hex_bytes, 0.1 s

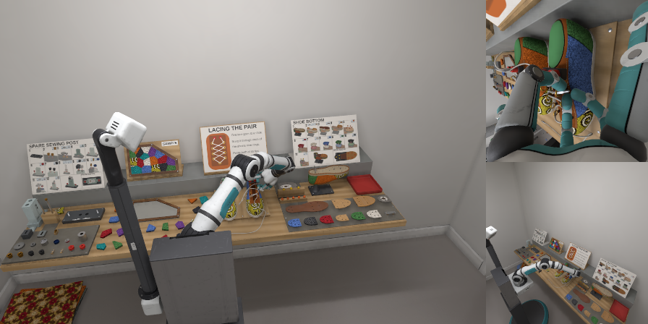R 35 1087 1498, -63 71 31, 35 61 -71, 13, tips 0 -15 133, 112 -36 129, 9 12 133, -8 12 133, -113 -37 129. Base. Camera 1203, -3 53 85, 100 5 0

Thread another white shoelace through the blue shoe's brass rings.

800800800800800800EE68008148008008008007F17F28028137E27F9800800800800800800
